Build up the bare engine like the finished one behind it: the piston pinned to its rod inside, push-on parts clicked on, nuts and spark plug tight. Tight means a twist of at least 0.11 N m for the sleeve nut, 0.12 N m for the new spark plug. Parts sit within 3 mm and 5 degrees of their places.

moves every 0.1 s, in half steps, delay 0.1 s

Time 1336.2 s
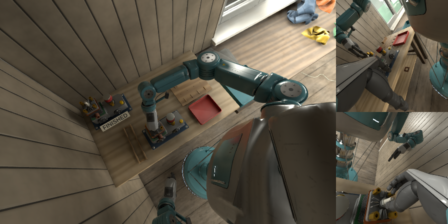C570 R476695301501600498505498400023t513527624i524565625m506565625e535642355 L495706233500600500496500400064t515507624i515400625m507456575e537693168

R470502537t497499500
R453502521t493496501
R442498499
R441502481m498492498
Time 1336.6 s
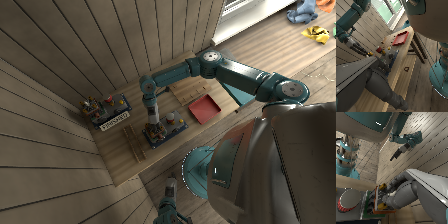C570 R475695308502600497506497400022t519531624i524565625m509572627e535642354 L496706232500600500496500400064t515507624i515400625m507456575e537693168

R464502461m499492498
R495502455m500498499e492496488
R528500461m500501500e512498517
R546498481t499500500
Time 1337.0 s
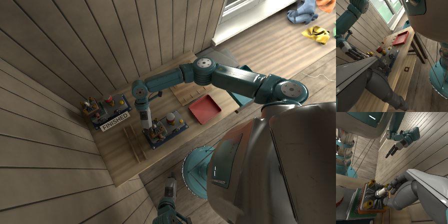C570 R467695301501600498505498400020t516529624i524565625m506563625e529641347 L495706233500600500496500400064t515507624i515400625m507456575e537693168

R552500506
R548500523t506502500
R536500539t514503501
R503498544t509504500
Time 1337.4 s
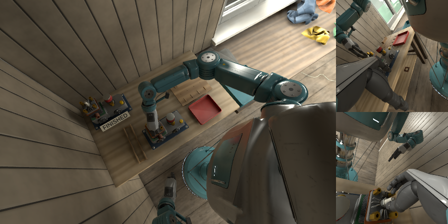C570 R476695301501600498505498400024t509526624i524565625m506565625e535642355 L495706233500600500496500400064t515507624i515400625m507456575e537693168

R470502537t502501500
R451502520t499500500
R443500501t498500500m499498500
R444502481m498492498
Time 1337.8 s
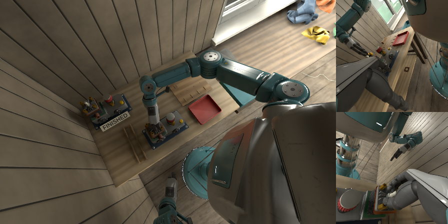C570 R476695308502600498506497400022t517529624i524565625m508568626e535642354 L496706233500600500496500400064t515507624i515400625m507456575e537693168

R464502461m499492498
R494502457m500498500e490496487
R528500461m500501500e509498517
R546498481
